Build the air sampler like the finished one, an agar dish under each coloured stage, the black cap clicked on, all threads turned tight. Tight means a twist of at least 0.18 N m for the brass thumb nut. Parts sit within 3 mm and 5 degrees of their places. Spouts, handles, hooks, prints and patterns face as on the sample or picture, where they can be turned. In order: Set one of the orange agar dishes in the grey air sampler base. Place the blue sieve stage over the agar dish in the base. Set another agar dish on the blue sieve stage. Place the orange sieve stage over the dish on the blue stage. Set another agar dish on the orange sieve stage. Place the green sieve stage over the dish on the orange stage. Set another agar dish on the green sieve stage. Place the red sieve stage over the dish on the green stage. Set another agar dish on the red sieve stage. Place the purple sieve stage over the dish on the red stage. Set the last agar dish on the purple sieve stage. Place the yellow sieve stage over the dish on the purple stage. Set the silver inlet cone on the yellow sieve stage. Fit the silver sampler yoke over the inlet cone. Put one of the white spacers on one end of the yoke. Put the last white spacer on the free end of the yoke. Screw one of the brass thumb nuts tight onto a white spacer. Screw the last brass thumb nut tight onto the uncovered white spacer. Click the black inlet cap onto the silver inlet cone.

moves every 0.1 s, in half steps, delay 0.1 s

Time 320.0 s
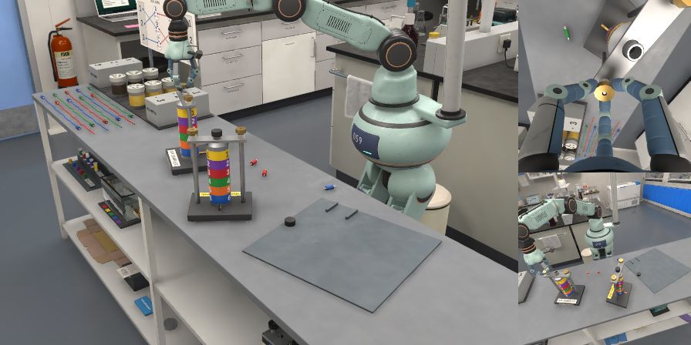C526 R434637691500600500401500485022t500481646i517510646m484510646e521574691

R500498500497612500500
R500498500499610501500
R501498499500610500500
R500498497500612500500
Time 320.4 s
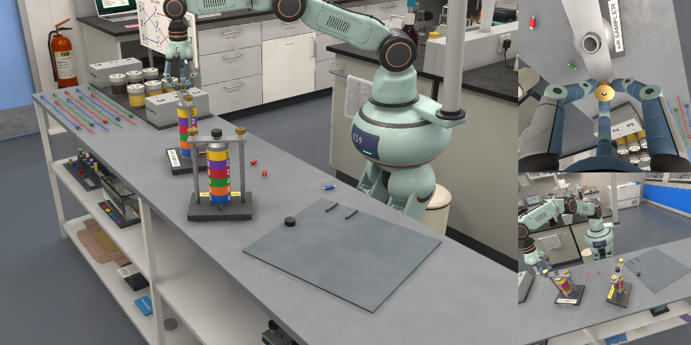C526 R434637691500600500423500564022t500481646i517510646m484509646e521574692

R499498499499610501500
R500498500499610501500
R500498500500610500500
R499498499500610500500
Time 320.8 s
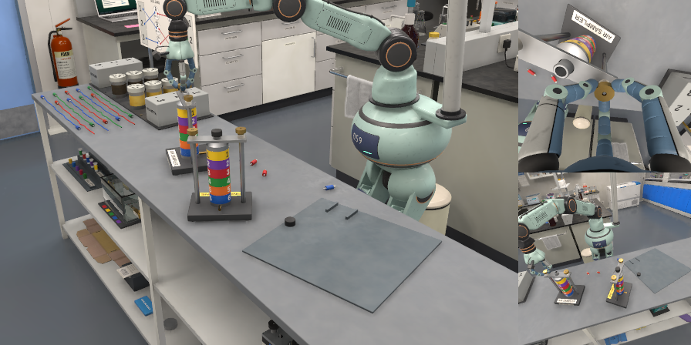C526 R434637691500600500496500600022t500481646i516510646m483509646e521574692

R499498499499610501500i484489490
R500498500499610501500
R500498500500612500500t500509496i489492494m512491494
R499498499500610500500t500502499i497499499m503498499
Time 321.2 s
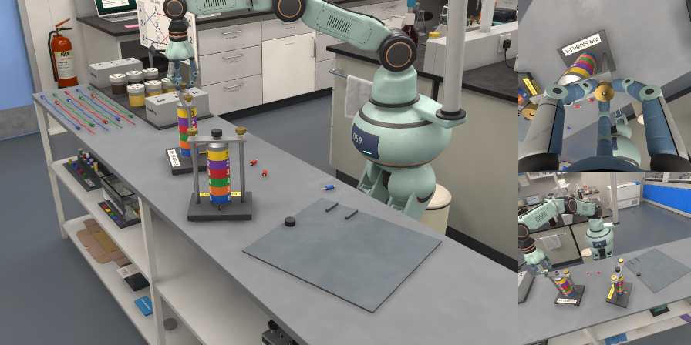C526 R434637691500600500564500577022t500481646i516510646m483509646e521574692

R499500499500596500500t500499500i501501500m499501500
R500500500501554501500t500496500i502502500m497501500
R500500500501518501500t500495500i504503500m494502500
R500500500500502500500t500494500i505503500m494502499
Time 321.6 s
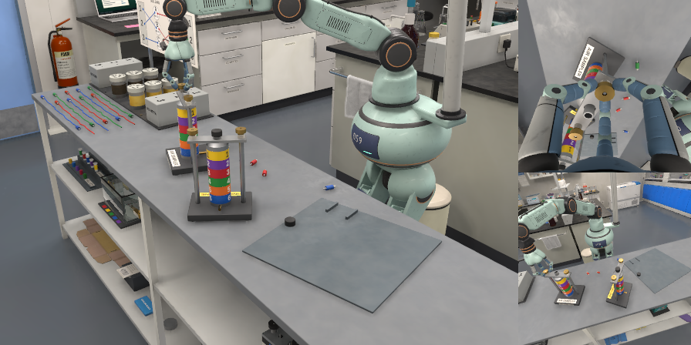C526 R434637691500600500598500522028t500478646i519512646m481511647e521573691

Rt500497500i504501500
Rm498501500
R500500500500488500500m500501500
R500500500500450500500
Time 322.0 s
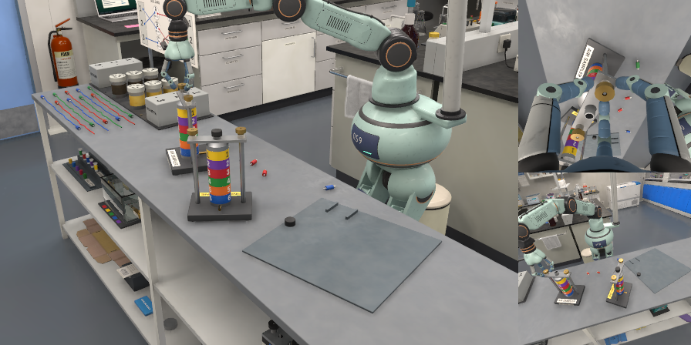C526 R434637691500600500598500522037t500474646i523513646m476513646e521574692

R500500500500414500500
R500500500500400500500t500499500
R500500500500398500500
R500500500500396500500
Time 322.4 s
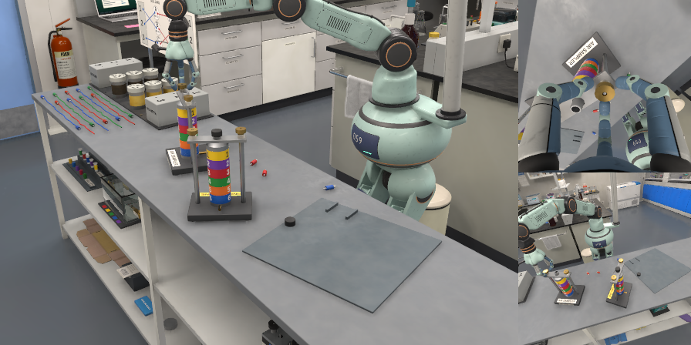C526 R434637691500600500566500575037t500474646i523513646m477514646e521574692

R500500500501398499500
R500500500503398500500
R500500500500398500500
R500500500500400500500
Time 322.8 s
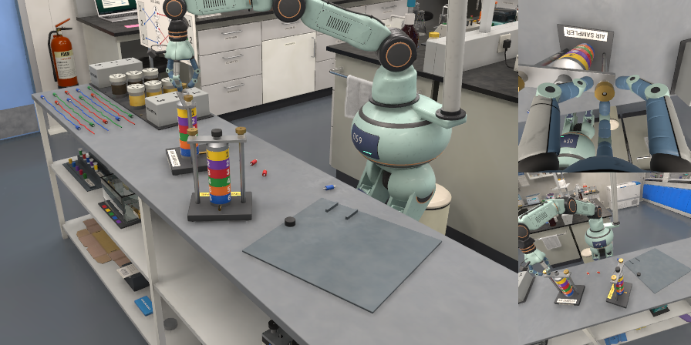C526 R434637691500600500493500600038t500473646i523513646m477514646e521574692

R500500500500400500500
R500500500500398500500
R500500500500398500500
R500500500501398499500
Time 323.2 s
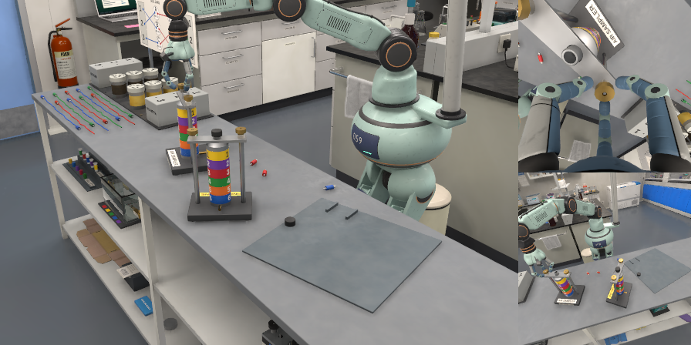C526 R434637691500600500426500568038t500473646i523513646m477514646e521574692

R500500500501398499500
R500500500500398500500
R500500500500398500500t500504500i496498500m504498500
R501500501500400500500
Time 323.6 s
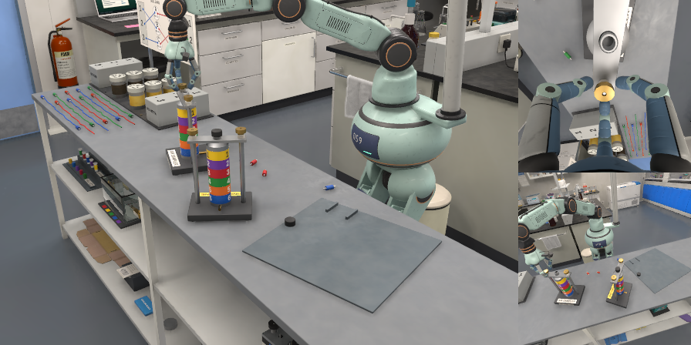C526 R434637691500600500400500506038t500473646i523513646m477514646e521574692

R500500500500410500500i496498500m504498500
R500500500500450500500t500503500i496498500m504498500
Rt500503500i496498500m504498500
Rt500503500i496498500m504497500
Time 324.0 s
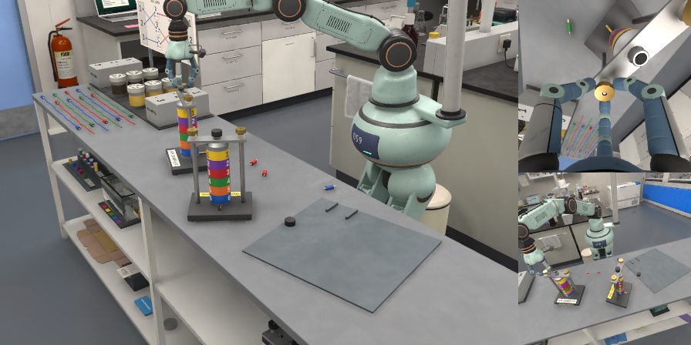C526 R434637691500600499414500449029t500477646i519511646m481511646e521574692

R500500500501500501500t500501501i501500500m499500500
Rt500503499i494496497m506496497
Rt500509496i486492493m513493493
R499500501500514500500t500514493i480489489m519489489
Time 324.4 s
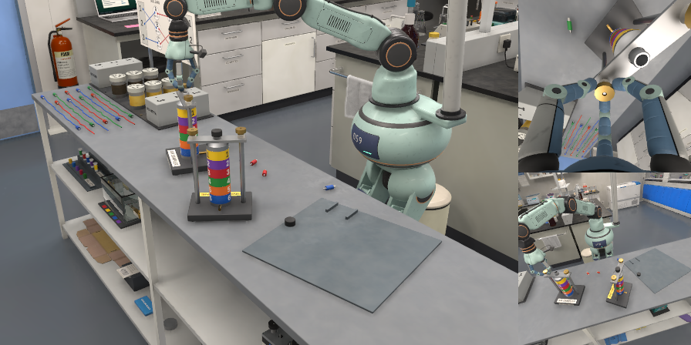C526 R434637691500600500414500448025t500479646i517510646m483510646e521573692

R500498500499552499500
R500498500499588499500
R500498500500602500500
R500498500500604500500i481492490
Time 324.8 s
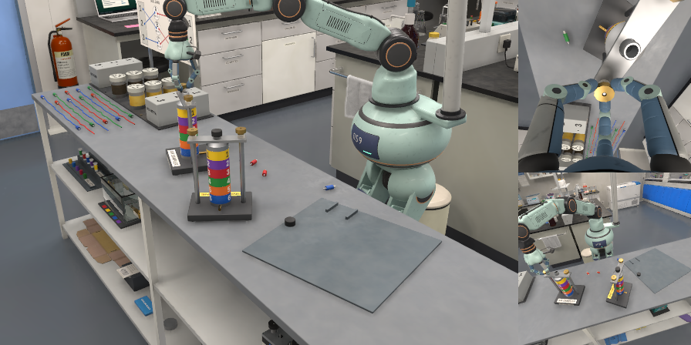C526 R434638691500600500402500482022t500480646i517508646m484510646e521574692

R501498501499604501500
R501498501499604501500
R500498500500604500500
R500498500500606500500
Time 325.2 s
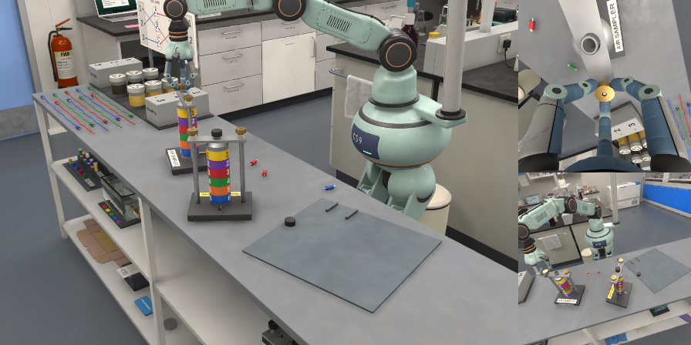C526 R434638691500600500423500564022t500480646i517508646m484510646e521574692

R500498500500604500500
R500498500500598500500
R500498500499582501500i480494489m516488490
R500498500499564501500
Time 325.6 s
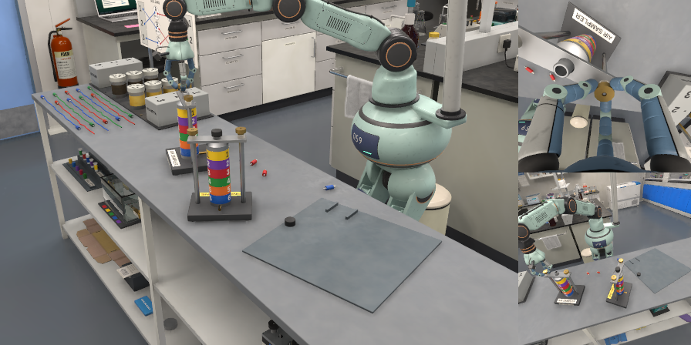C526 R434638691500600500487500599022t500481645i518507646m485512646e521574692

R501498501500558500500i479496489m515485490
R500498500500558500500i478497490
R501498499500556500500
R501498499500552500500i478499490m514484491
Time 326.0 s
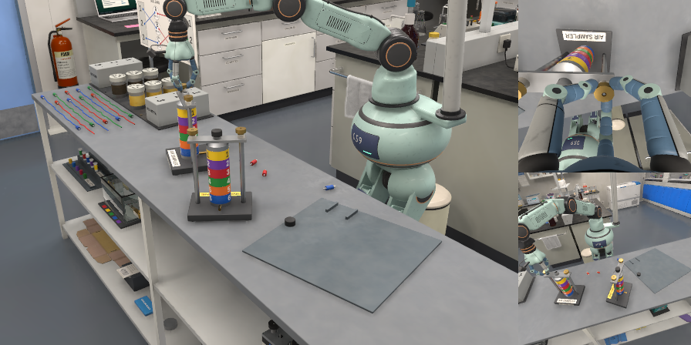C526 R434638691500600500531500595022t500481645i518506646m486513646e521574692

R501498499500538500500i477499489m513483490
R500498500500526500500m511481490
R500500500500520500500
R500500500500520500500
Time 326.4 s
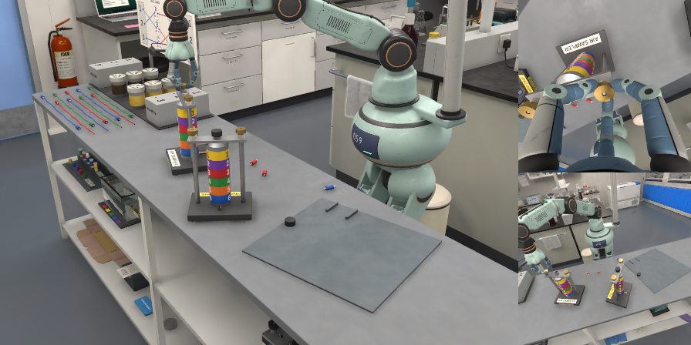C526 R434638691500600500554500584022t500480645i515510646m487513645e521574692

R500500500500500500500i480495490m509480491
hold
hold
Ri481495491m509479491
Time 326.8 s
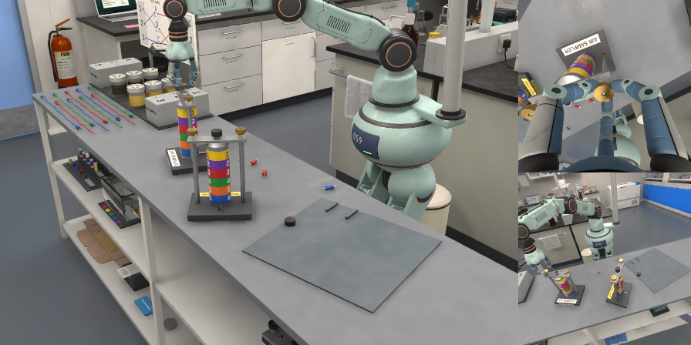C526 R434638691500600500555500584022t500480646i515510646m486512646e521574692

hold
Ri483494491m510481491
Rt500506497i491498496m506493496
Rt500499500i501500500m500501500
Rt500498500i502501500m498501500
Rt500496500i503502500m496501500
hold
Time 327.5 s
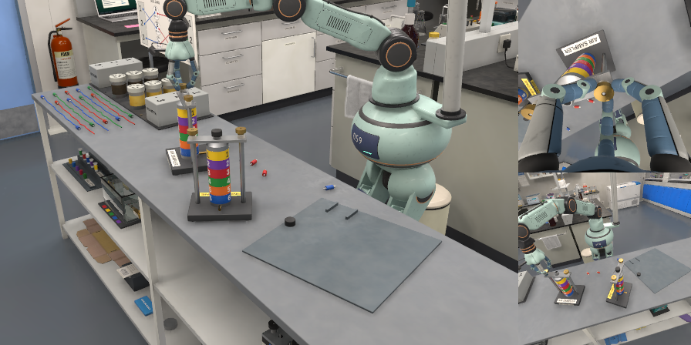C526 R434638691500600500555500583025t500478646i517510646m486514646e521574692

Rt500499500
Ri503502500m497500500
Rt500499500i503501500m496500500
R500498500t500497501i505502501m494500501
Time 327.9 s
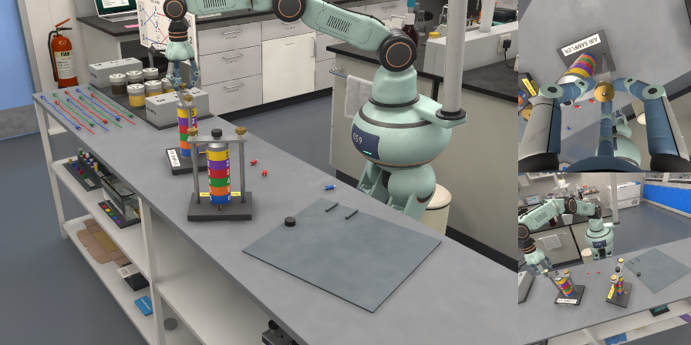C526 R434638691500600500555500583031t500476646i520512646m482514646e521574692

R500494500t500496501
R500486500
R500478500500498500500m498500500
R504476496
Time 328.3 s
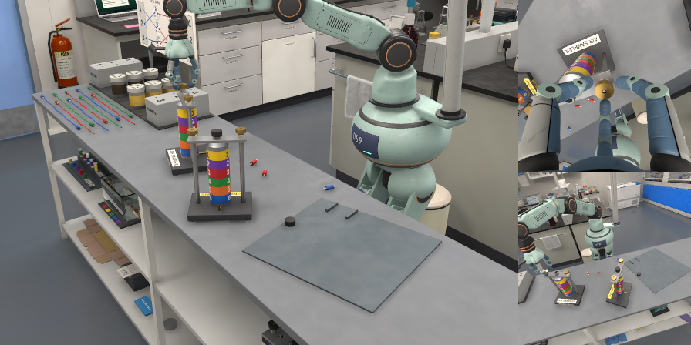C526 R434635691500600500555500583039t500472647i523514647m477514647e521574692

R511478488500498500500i501500500
R523476475500496500500
R540472460500496500500
R553470446500494500500
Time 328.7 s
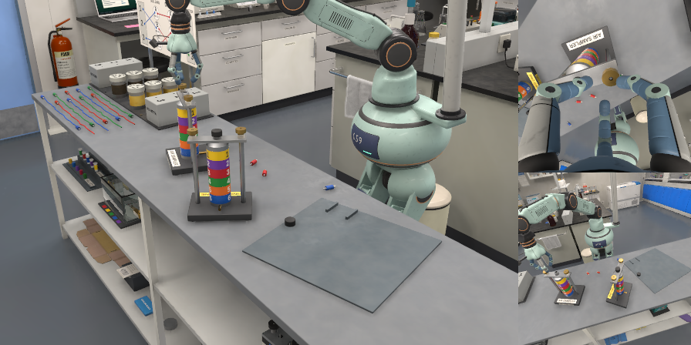C526 R439630686500600500553500585040t500472647i524514647m476514646e526565689

R564468431500492500500
R571472421500490500500
R573480418500490500500
R572492419499488499500
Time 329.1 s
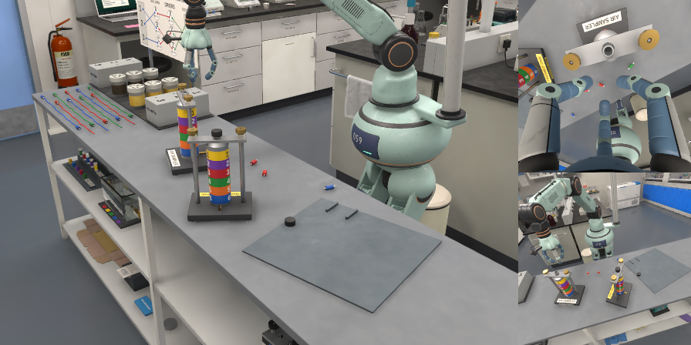C526 R454624670499600501547500588040t500472647i524514647m476514646e539548682

R572506419499488499500
R569522420500488500500
R568532418500486500500
R565536418499486499500
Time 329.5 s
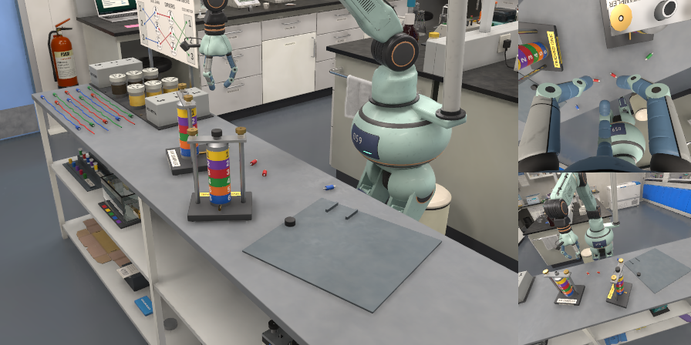C526 R469628652499600501538500592040t500472647i524514647m476514646e549540676

R565536418499486499500
R566534420499486499500
R566530420499484499500
R565530418499484499500
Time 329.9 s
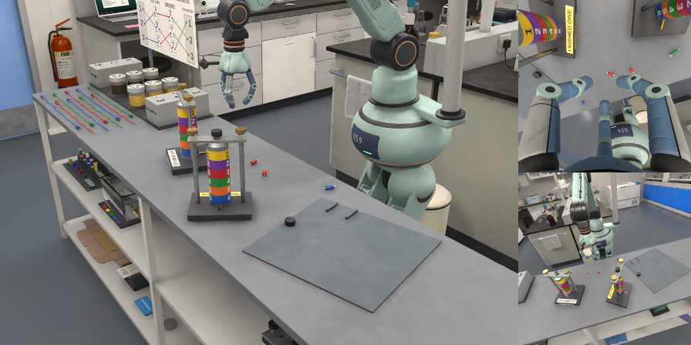C526 R484635634500600500528500596040t500472647i524514647m476514646e555538669

R565534415500484500500
R560536417500484500500
R559540416499486499500
R555542414499490499500
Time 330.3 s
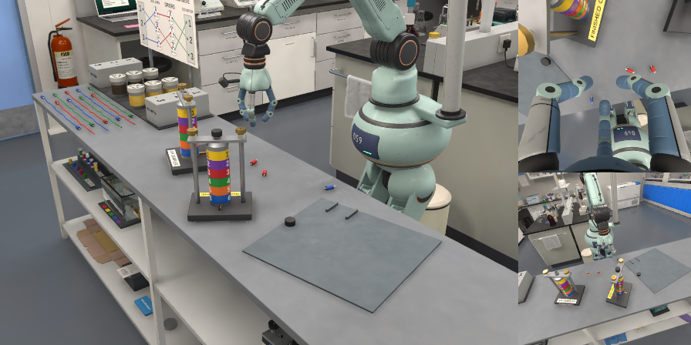C526 R498644616500600501516499599040t500472647i524514647m476514646e559539661

R550544413499492499500
R548548413
R542552413
R536560417499502501500
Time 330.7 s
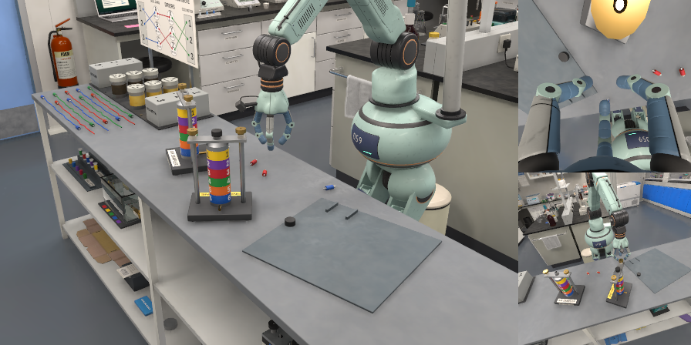C526 R508654597500600501513499599040t500472647i524514647m476514646e559546649

R532570421500506500500
R527580430499510499500
R522586438497512500500
R518586446497514500500
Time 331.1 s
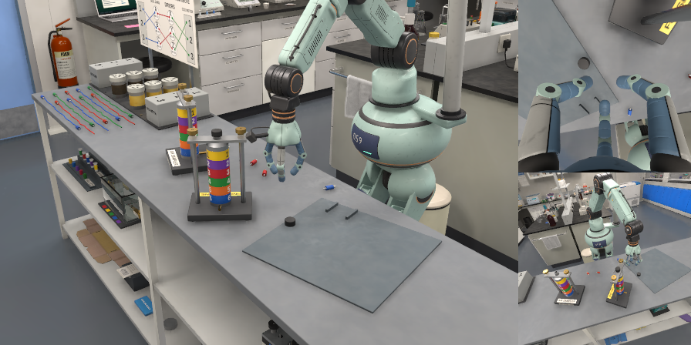C526 R514671581500600501519499598040t500472647i524514647m476514646e557558636

R515582451497514500500
R511568461499510501500
R509548476500506500500
R505528488500504500500
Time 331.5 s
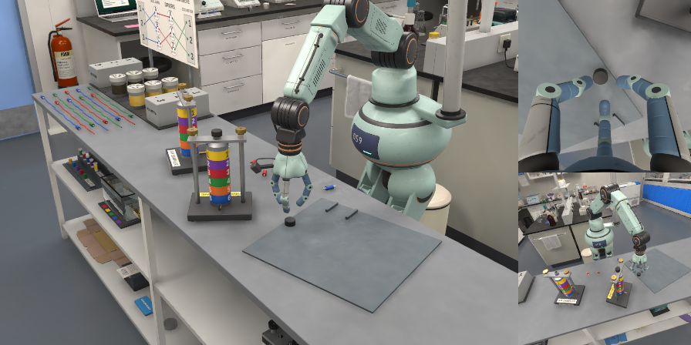C526 R517686572500600501527499596040t500472647i524514647m476514646e556570628

hold
R500502500
hold
hold
R500510500
